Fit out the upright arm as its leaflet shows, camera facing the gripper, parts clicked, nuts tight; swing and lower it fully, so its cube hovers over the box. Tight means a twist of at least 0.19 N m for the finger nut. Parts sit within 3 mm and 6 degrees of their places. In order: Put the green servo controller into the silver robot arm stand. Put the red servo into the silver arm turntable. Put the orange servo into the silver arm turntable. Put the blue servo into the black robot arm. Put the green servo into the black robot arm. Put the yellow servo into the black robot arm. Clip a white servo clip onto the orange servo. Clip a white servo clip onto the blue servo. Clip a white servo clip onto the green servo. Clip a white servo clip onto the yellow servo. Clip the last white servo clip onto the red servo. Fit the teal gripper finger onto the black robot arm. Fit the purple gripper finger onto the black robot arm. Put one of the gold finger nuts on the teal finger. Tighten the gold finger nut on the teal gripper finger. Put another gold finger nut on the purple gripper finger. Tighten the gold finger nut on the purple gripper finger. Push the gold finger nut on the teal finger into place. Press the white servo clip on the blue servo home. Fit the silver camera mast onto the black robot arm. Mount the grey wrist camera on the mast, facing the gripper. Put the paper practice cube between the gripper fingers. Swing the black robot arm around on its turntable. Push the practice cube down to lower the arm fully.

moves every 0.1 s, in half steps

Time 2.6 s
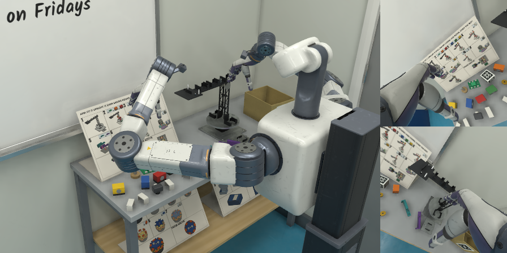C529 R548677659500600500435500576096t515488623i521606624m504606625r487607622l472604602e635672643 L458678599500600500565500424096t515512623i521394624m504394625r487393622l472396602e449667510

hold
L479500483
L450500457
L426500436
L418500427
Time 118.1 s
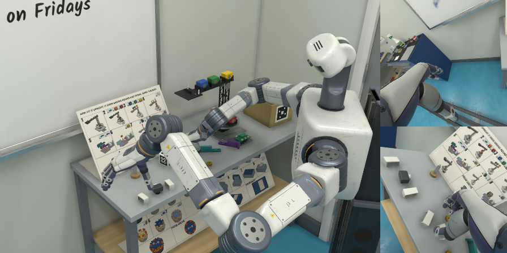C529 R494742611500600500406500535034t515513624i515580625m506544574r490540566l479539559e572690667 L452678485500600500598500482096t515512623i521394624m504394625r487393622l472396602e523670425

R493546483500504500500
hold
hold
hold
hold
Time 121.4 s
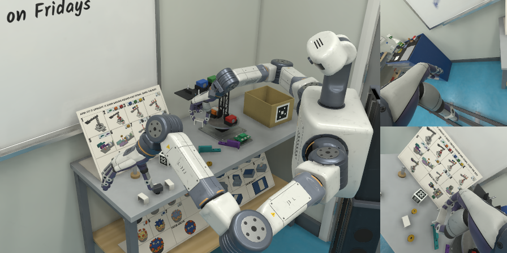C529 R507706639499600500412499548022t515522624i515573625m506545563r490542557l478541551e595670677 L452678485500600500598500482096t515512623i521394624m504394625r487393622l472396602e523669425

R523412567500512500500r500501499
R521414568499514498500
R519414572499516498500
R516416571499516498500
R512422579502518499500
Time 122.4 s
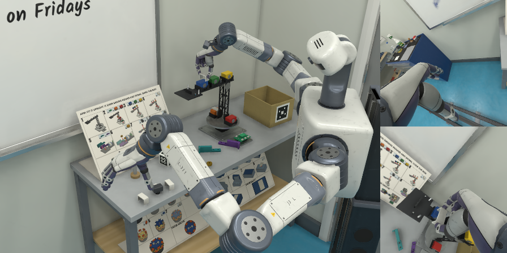C529 R511673678500600499432500573022t515522624i515573625m506545563r490542556l478541551e600663678 L452678485500600500598500482096t515512623i521394624m504394625r487393622l472396602e523669425

R490518540502510499500
R497510517
hold
hold
hold
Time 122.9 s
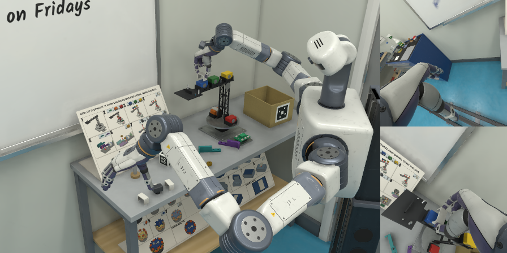C529 R510676684500600500435500576022t515522624i515573625m506545563r490542556l478541551e600664678 L452678485500600500598500482096t515512623i521394624m504394625r487393622l472396602e523669425

hold
R499502498500502500500
R501504497
R499508496
R499510498
R500512500
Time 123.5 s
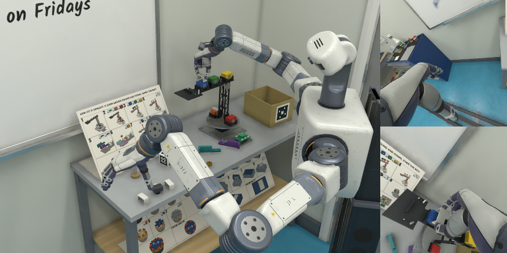C529 R510677683500600500436500577022t515522624i515573625m506545563r490542556l478541551e600664678 L452678485500600500598500482096t515512623i521394624m504394625r487393622l472396602e523669425

R501512502
R500512500
R499510498
R499510498
R500512500
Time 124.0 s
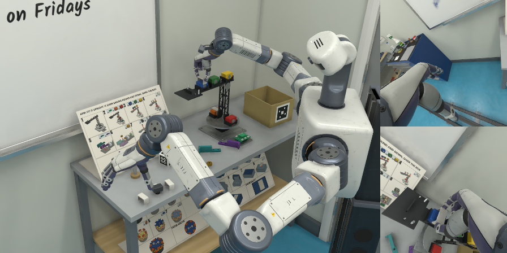C529 R510680683500600500436500577022t515522624i515573625m506545563r490542556l478541551e601664678 L452678485500600500598500482096t515512623i521394624m504394625r487393622l472396602e523669425

R501512502
R501510502
R500510500
R500512500
R500512500
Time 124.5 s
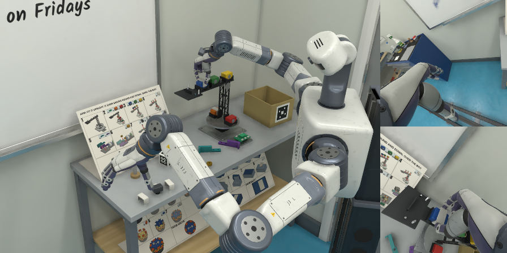C529 R510683683500600500436500577022t515522624i515573625m506545563r490542556l478541551e603664678 L452678485500600500598500482096t515512623i521394624m504394625r487393622l472396602e523669425

R500510500
hold
R500506500500500500500
R498500501
hold
hold
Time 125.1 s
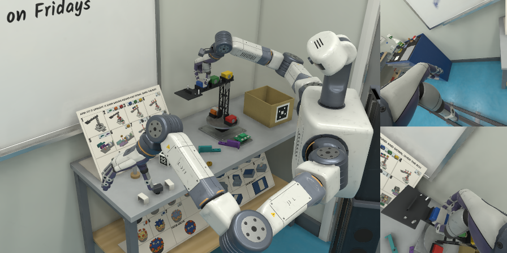C529 R510683683500600500436500577022t515522624i515573625m506545563r490542556l478541551e603665678 L452678485500600500598500482096t515512623i521394624m504394625r487393622l472396602e523669425

R500502500
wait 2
Rt501507499i500493499
Rt500501500i500499500
Rt500498500i500502500
Rt500496500i500504500
Rt500493500i500506500m500499502r500499501l500499501
Rt500493500i500506500m500499506r500497503l501498503
Rt500495500i500503500m500498507r500498506l500498505
Rt500498500m500499507
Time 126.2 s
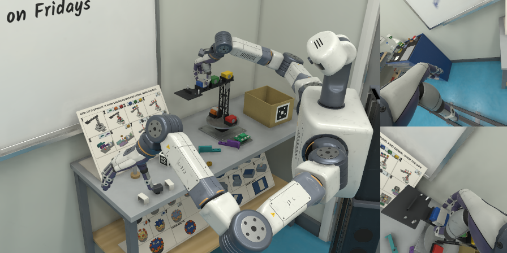C529 R510684683500600500436500577033t515513624i515580625m506544568r490540559l479539554e603665678 L452678485500600500598500482096t515512623i521394624m504394625r487393622l472396602e523669425

Rm500500506r500500503l500500502
Rr500500502l501500502
R498492497r500500502
R493474490m500500501r500500502
R484464472r500500502l500500502
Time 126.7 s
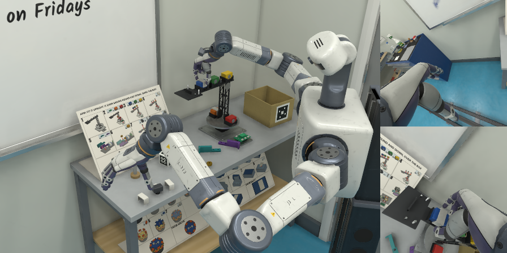C529 R510682682500600500436500577034t515513624i515580625m506543574r490540564l479539557e602665678 L452678485500600500598500482096t515512623i521394624m504394625r487393622l472396602e523669425

R467476443498502501500r500500502
R454496416497502502500r500500502l500500502
R446514401497502502500
R445526400496502501500
R449538402496504501500
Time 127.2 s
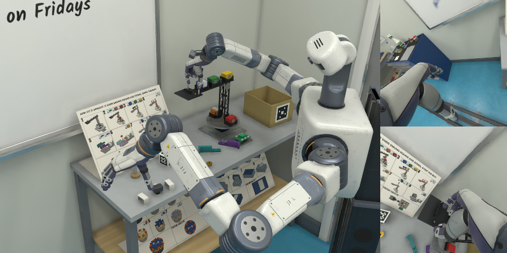C529 R499681663499600498437501578034t515513624i515580625m506543574r490540566l479539560e585667675 L452678485500600500598500482096t515512623i521394624m504394625r487393622l472396602e523669425

R455548403e432516478
R460558404498502501500
R464564409
R467572411
R470576415498502501500
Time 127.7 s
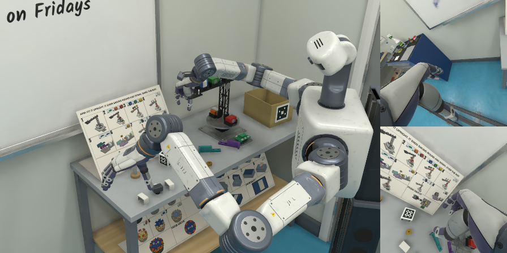C529 R489695640498600496438502579034t515513624i515580625m506543574r490540566l479539560e569673669 L452678485500600500598500482096t515512623i521394624m504394625r487393622l472396602e523669425

R472580415
R475582418
R475584418e451536458
R476584420500502500500
R476584420
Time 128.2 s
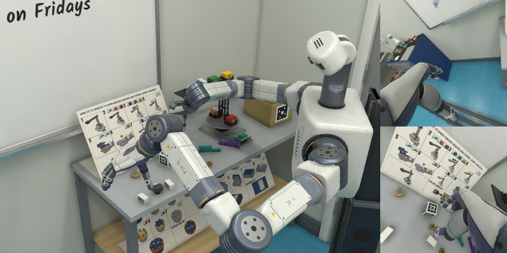C529 R482716619498600496440502580034t515513624i515580625m506543574r490540566l479539560e556683659 L452678485500600500598500482096t515512623i521394624m504394625r487393622l472396602e523669425

R479586421500504500500
R477586419500504500500
R480586420502506499500
R482586418505508497500e454540427
R486580428505510497500e460534428
